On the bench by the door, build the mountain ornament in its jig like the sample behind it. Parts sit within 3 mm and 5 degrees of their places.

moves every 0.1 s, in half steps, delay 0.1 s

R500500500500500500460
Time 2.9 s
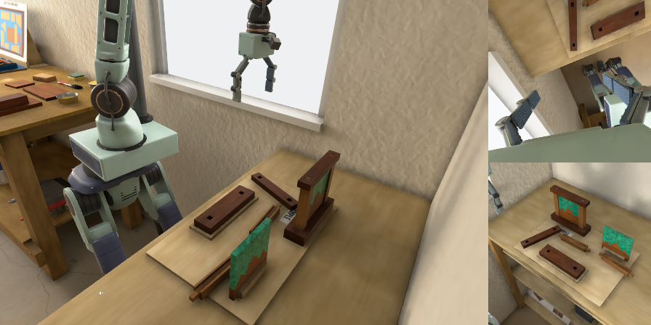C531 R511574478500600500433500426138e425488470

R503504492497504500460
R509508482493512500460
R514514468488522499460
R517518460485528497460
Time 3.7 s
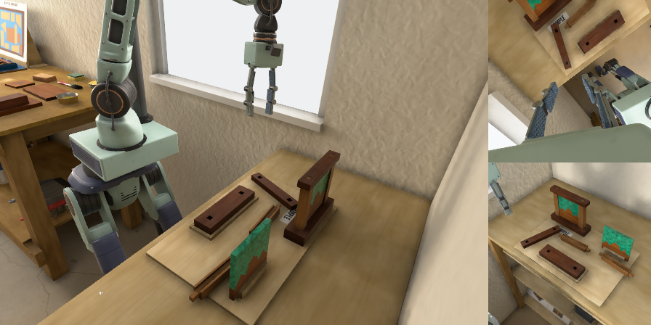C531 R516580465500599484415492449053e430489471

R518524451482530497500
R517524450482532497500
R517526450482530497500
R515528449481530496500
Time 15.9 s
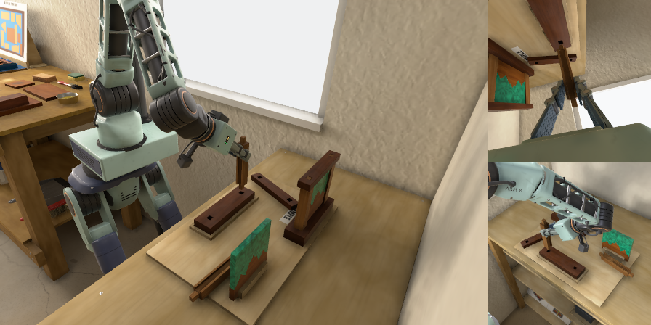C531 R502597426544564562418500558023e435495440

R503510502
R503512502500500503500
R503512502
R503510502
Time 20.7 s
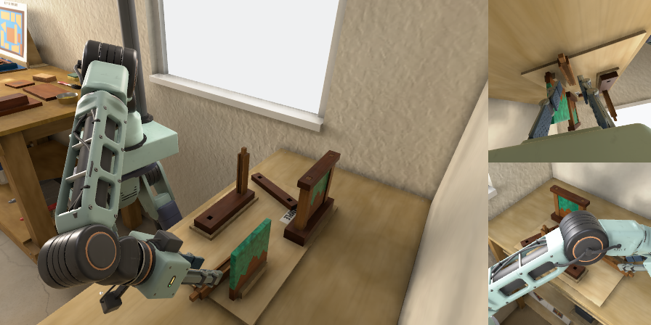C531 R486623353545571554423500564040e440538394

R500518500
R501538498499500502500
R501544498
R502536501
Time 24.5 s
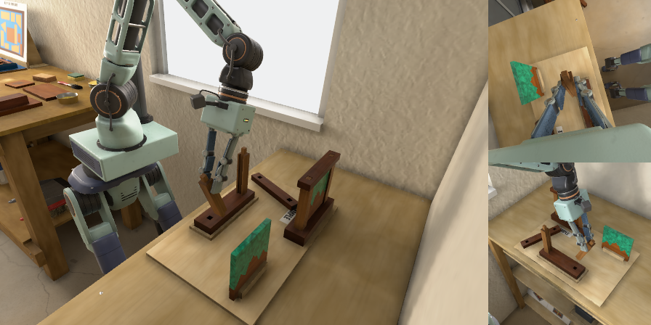C531 R487596392478592467420502559023e441493464

R499494542472498524500
R502494541471500523500
R502496538473500520500
R499502529479500515500
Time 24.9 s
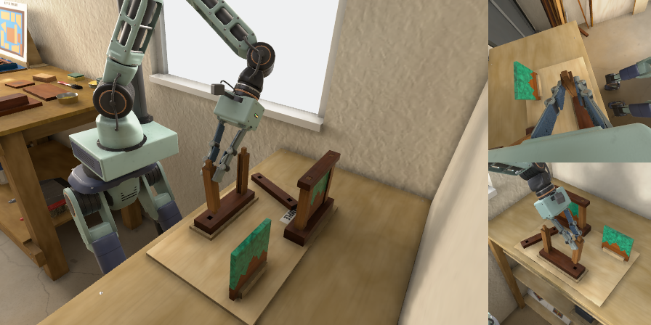C531 R488595402464578449419501558023e446495473

R499510519487500511500
R501512508
R500512503499500502500
hold
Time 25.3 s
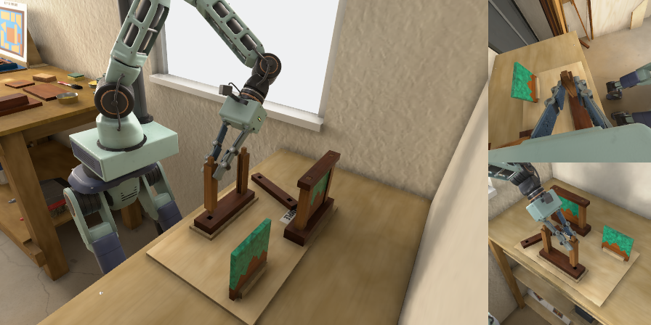C531 R488596405459571442419500558023e451498478

hold
hold
hold
R500504500
R500508500497500500500
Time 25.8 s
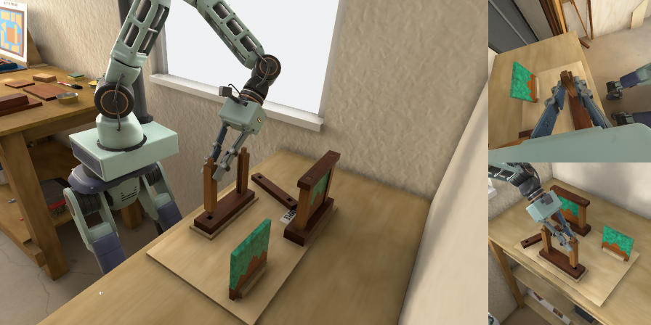C531 R487597405459571442419500558023e451498478

R500510497
R500510500
R500510500
R500512500
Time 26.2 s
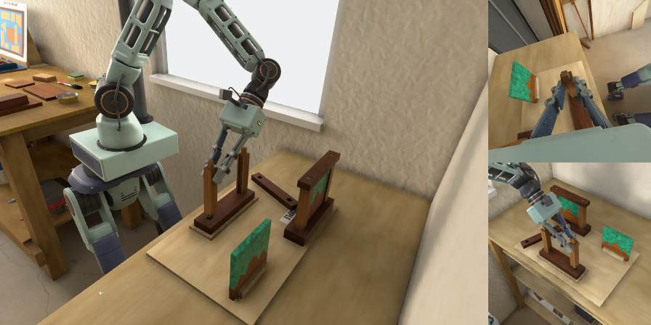C531 R487599405459570441419501558023e453499479

R500512500500498500500
R500512500
R500510500500500500500
R500510500
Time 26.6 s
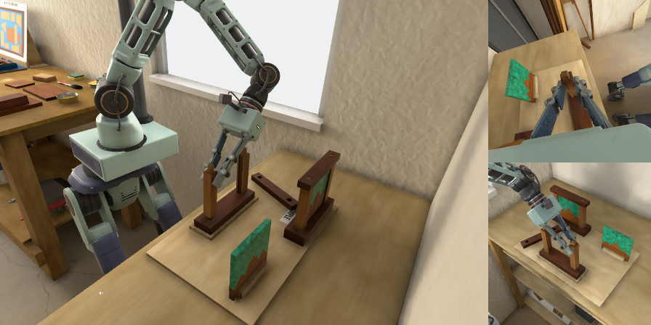C531 R487602405459570441418501557023e454499479

R502510501
R500508500
hold
R500502500
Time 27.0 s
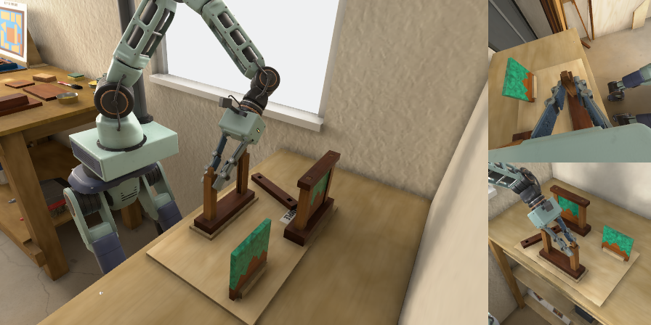C531 R487604405459569441418501558023e455500479

hold
hold
R500502500500500500521
hold
R500500500
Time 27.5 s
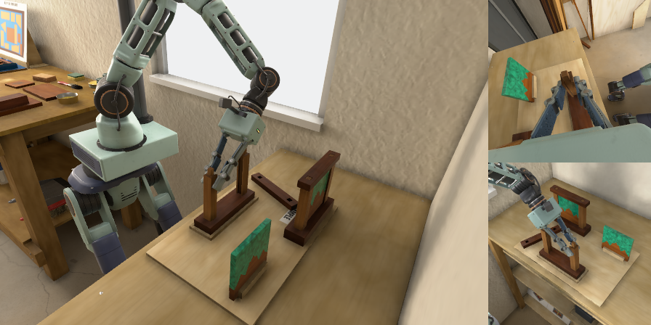C531 R487604405459569441418501558026e456501479

hold
hold
hold
hold
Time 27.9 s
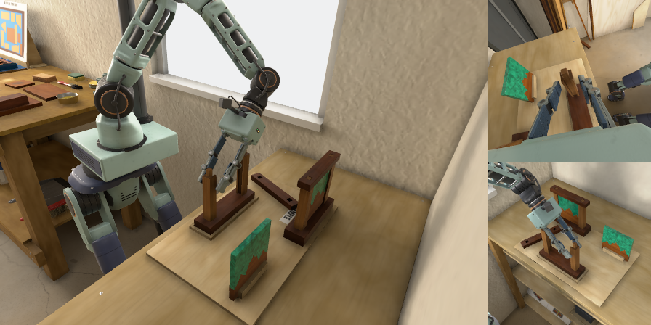C531 R487604405459569441418501558044e456501479

hold
hold
R500474500
R501444498501500498490
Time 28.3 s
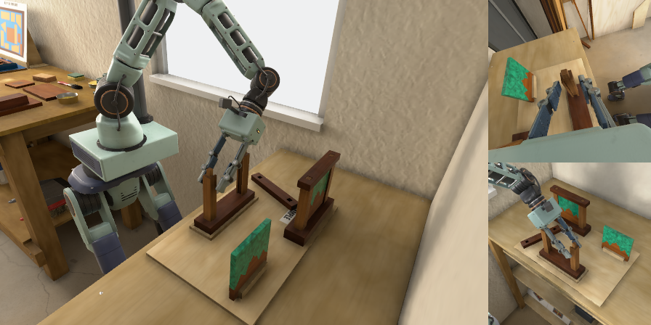C531 R487604405459569441418501558044e456501479

R502420491506500495500
R504412478513500492500
R506430462519500487500
R507458453525500483500
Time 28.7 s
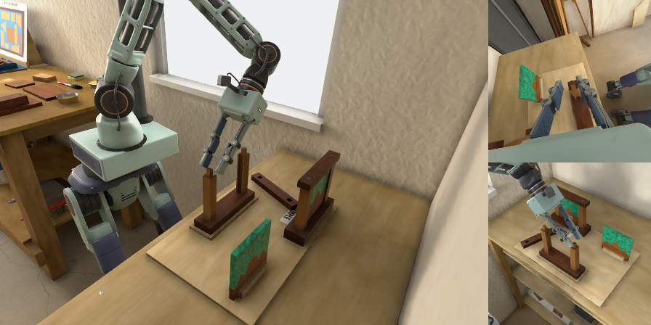C531 R488588403462574444418501557034e445494475

R513480445529500481500
R521494441530500480500
R531508434530500480500
R541518428530500480500
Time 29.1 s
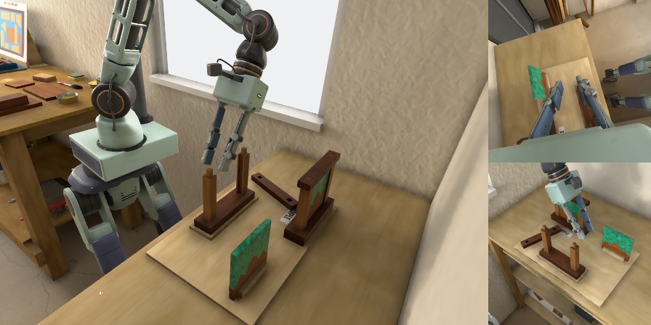C531 R491582391473588462418500558034e441493467

R547528423530500480500
R548534424528500479500
R550540422527500477500
R548540428524498481500
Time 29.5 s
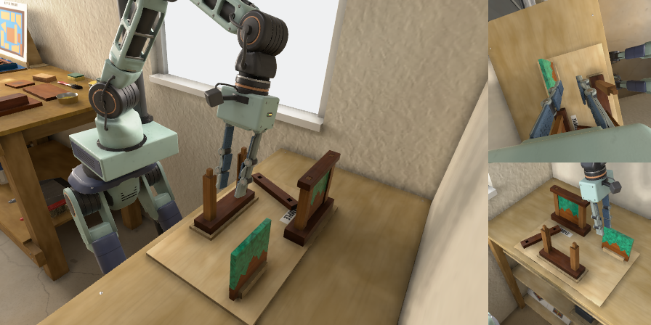C531 R500588375487598483419499558034e453500452

R539534444519498484500
R530526460514500488500
R517514480508500493500
R509506492502500497500
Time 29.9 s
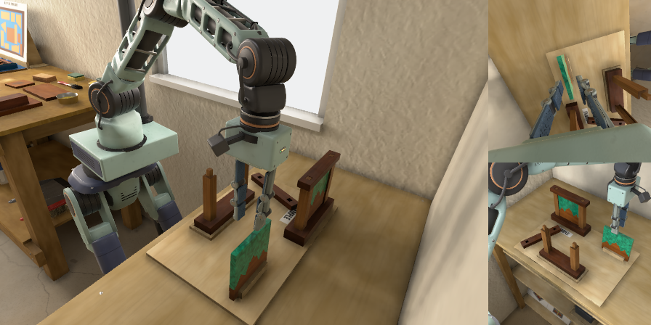C531 R508595362499600498418500558034e460511435

R505502496
hold
hold
hold
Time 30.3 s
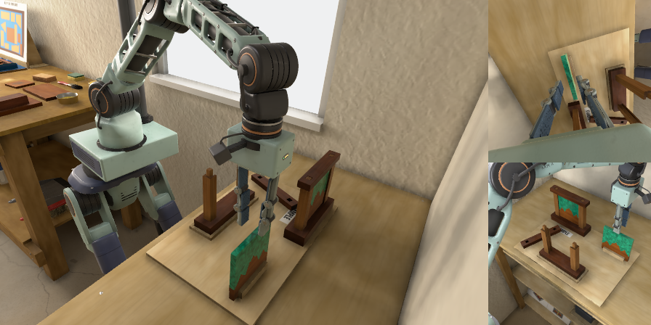C531 R510596360500600500418500558034e460513433

R500520500
R500538500500502500500
R500546500
R500540500
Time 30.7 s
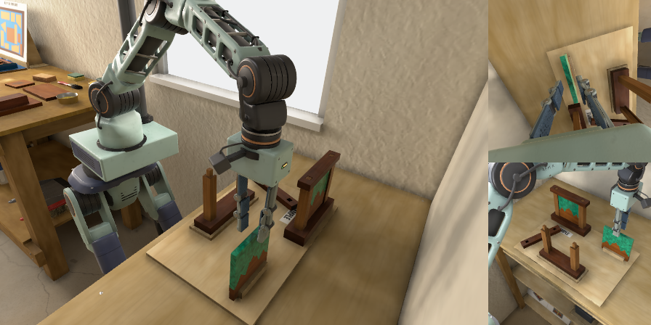C531 R510601360500600500419500558034e461513433

R500534500
R500526500
R498518499
R498512499
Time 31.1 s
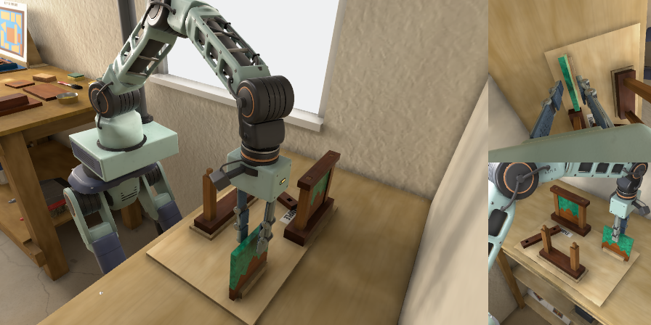C531 R510608360500600500419500558034e463515432

R500506500
hold
R500500500500500500466
R500500500
